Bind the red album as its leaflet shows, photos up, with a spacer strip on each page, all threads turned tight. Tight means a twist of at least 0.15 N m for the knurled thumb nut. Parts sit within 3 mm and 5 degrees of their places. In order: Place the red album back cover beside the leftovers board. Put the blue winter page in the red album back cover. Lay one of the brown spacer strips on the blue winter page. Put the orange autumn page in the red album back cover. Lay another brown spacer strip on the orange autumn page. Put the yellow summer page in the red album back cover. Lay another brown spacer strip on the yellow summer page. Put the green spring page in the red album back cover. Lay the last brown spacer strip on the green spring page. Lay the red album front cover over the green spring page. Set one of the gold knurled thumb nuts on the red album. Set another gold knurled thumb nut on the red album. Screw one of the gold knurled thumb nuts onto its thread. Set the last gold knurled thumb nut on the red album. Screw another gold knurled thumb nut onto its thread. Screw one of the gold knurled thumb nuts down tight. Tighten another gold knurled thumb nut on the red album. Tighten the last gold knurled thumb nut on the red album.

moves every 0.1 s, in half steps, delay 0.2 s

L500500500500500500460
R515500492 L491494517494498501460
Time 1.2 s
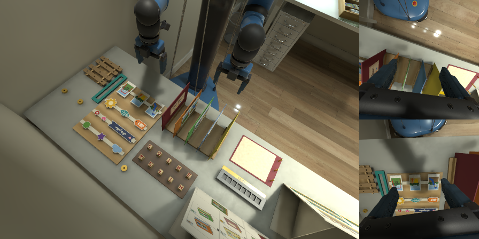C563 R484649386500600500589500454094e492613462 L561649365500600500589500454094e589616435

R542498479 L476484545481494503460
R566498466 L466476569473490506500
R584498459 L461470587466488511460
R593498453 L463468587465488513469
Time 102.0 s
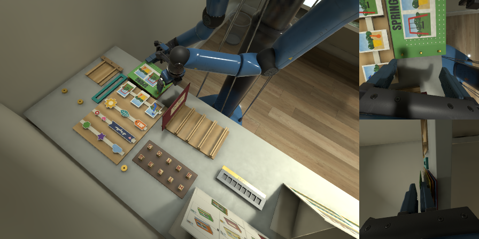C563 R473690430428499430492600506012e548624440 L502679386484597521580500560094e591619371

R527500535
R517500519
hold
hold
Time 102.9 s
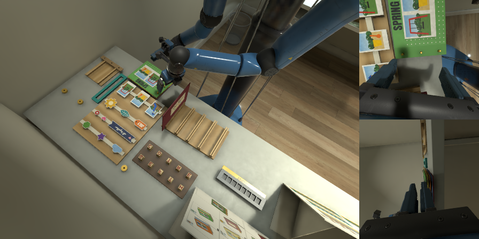C563 R479690438428499430492599507012e546625440 L502679386485597520580500559094e591619371

R378482541532534515500 L492416460474556496500
R364482528538542514500 L496414451470562497500
R363486520541548511500 L504420442470564499500
R385492511539548498500 L514440441471556501460
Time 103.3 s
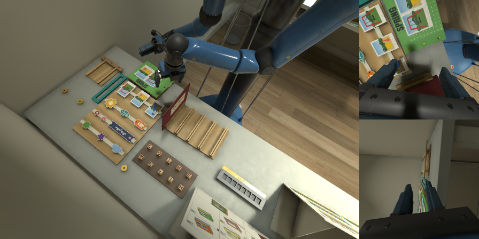C563 R455686447415504447486594529030e545625442 L501663378490599508597508525094e585617370

R408496507536548488500 L524460443473546502460
R424498504536544480500 L529474446475542502473
R443504491534534469500 L529486450478542500500
R457506479531526461500 L530498454478542498500
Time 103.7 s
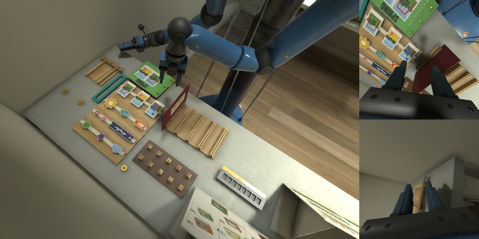C563 R431685448403517482503582558030e547625443 L505651365489599491598510483040e588618369

R467502476527522458500 L525502460480536499500
R480496474521514461500 L514508474486526498500
R493498466514506462500 L508512489490518496500
R498498465512504462500 L505512493492514497500
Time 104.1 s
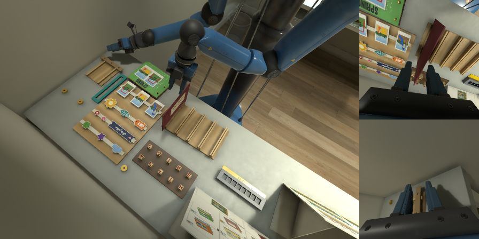C563 R421685444411544506536561570030e546625444 L510650356485597481589505454034e595621369

R500494464511500455500 L505510495494512497500
R507488457511496443500
R514486454511492433500
R518492462508490428500
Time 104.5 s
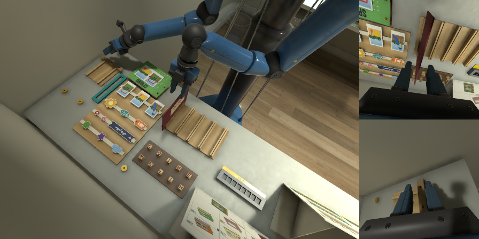C563 R421684437429570513553540575030e537624443 L512653354485596477584500445034e596621369

R518500477505490432500
R514508490503494448500
R510510500500498465500
R506506503499500482500
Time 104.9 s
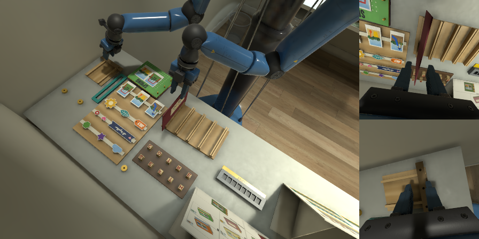C563 R425683429469594514559507581030e519621438 L511653354485596477584500445034e596621369

hold
hold
hold
hold
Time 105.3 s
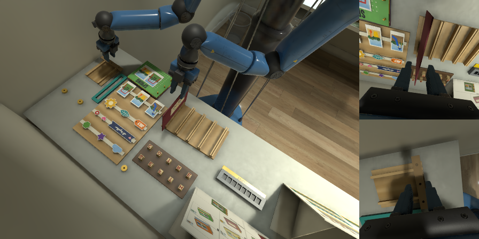C563 R426684429481597514559500581030e515620438 L511653355485596477584500445034e596621369

R500526502 L503520505
R500550502 L507542509
R500550500 L505554507
R500536500 L502558502500502500500
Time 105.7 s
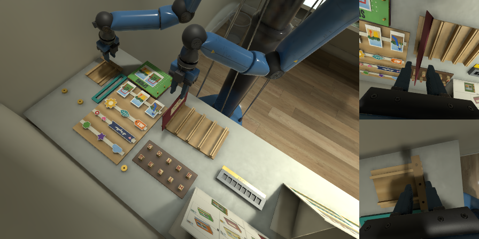C563 R426686429481597514559500581030e515620438 L512654355485596477584500445034e597621369

R500518500 L502554500
R500504500500500502470 L502544500500500502466
L500524500
R502500500500500500500
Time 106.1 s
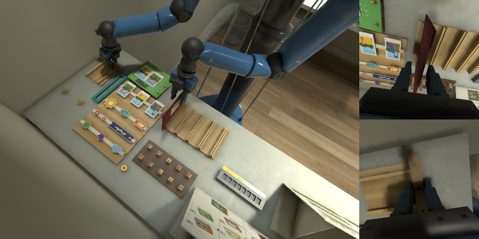C563 R426695429481597514559500581030e513619437 L512667356486596477583499445034e600622369

hold
hold
hold
hold
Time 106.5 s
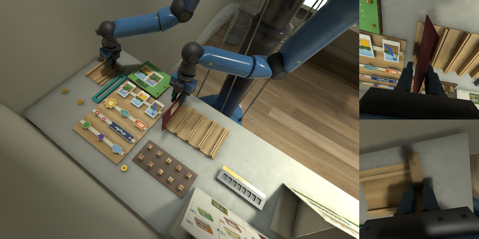C563 R426695429480597514559500581021e514619437 L512670356485596477584500445022e601622369

hold
R500496500
R504478499500502500500 L502500500
R513460494500508500500
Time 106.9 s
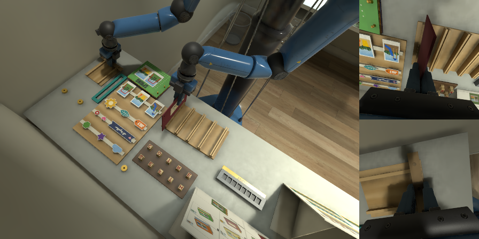C563 R426695429480597514559500581021e514619437 L512670356485596477583500445007e601622369

R540458480500528500500
R570464467500548500500
R588474458500558498500
R595482455500562498500
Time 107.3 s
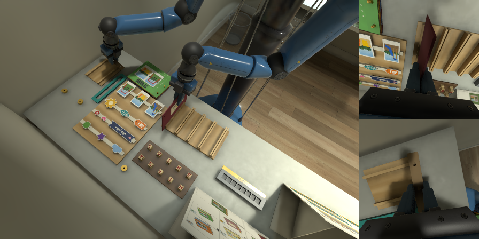C563 R434686425483597518574501567021e521622437 L512670356485596477583500445007e601622369

R595488455500564498500 L500500500500500498500
R595492455500564498500
R595496453500564498500
R597498451500564498500 L502500500
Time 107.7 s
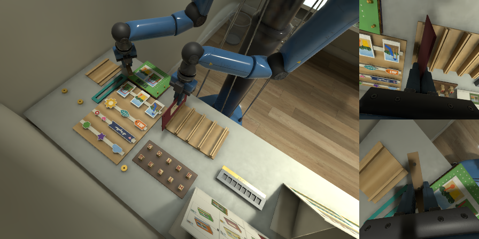C563 R452683417492597523595501532021e528623437 L512670356485596477583500445007e601622369

R595500451500564498500
R597502453498564498500
R597504451498564500500
R593506453500564500500
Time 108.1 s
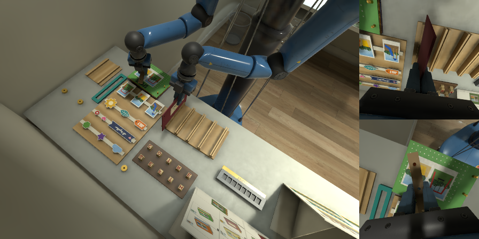C563 R476683405505597524598501479021e537624439 L512670356485596477583500445007e601622369

R580510458500556498500
R564514468498542498500
R538516480498524498500
R513518492
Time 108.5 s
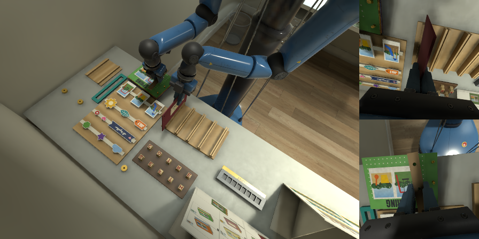C563 R493685396513597520582501442021e541625441 L512670356485596477583500445007e601622369

R502516498
R500514500500502500500
R500508500
hold
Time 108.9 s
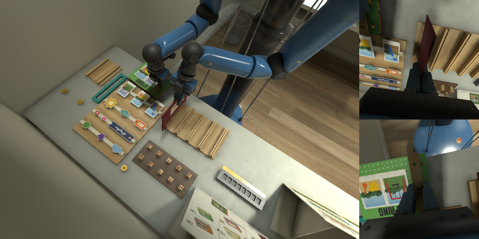C563 R495688395515597519579500439021e541625441 L512670356485596477583500445007e601622369

hold
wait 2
R505500497
R509500495
R509500493
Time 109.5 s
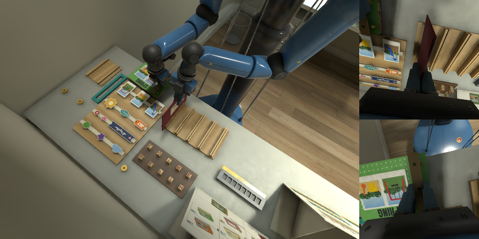C563 R495689395515597519579500439021e541625441 L512670356485596477583500445007e601622369

R509500493
R509502493
R509502493
R507504495
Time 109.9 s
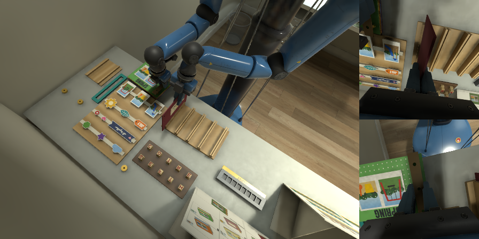C563 R497689394515597519579500439021e541625441 L512670356485596477583500445007e601622369

R502508498
R500508500500498500500
R500508500
R500510500
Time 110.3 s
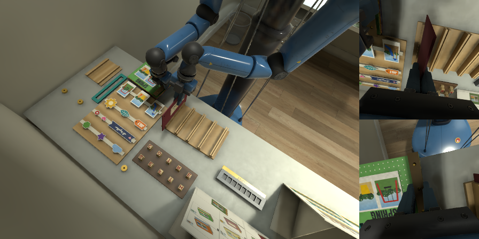C563 R498690393515597520579500439021e541625441 L512670356485596477583500445007e601622369

R502510500
R500506500
hold
R500504500
